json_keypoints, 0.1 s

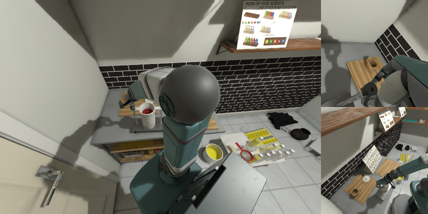R 485 -32 1064, 0 0 -100, 99 -11 0, 18, tips 16 24 124, 15 68 125, 7 45 69. Base. Head -39 49. Camera 1 123 1598, 51 -42 -75, -63 -77 0
{"arm": {"points": [484.5, -31.5, 1183.7, 465.9, -29.6, 1063.7, 503.5, -33.6, 1063.8], "thumb": [15.7, 23.8, 124.3], "index": [14.8, 68.3, 125.3], "middle": [6.5, 44.9, 69.5]}, "base": [0.0, 0.0, 0.000], "head": [-0.688, 0.849]}

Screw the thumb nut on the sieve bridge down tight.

{"arm": {"points": [484.4, -31.4, 1184.1, 463.4, -29.2, 1064.1, 505.6, -33.8, 1064.1], "thumb": [9.7, 20.8, 124.3], "index": [20.8, 71.3, 125.2], "middle": [6.5, 44.9, 68.7]}}
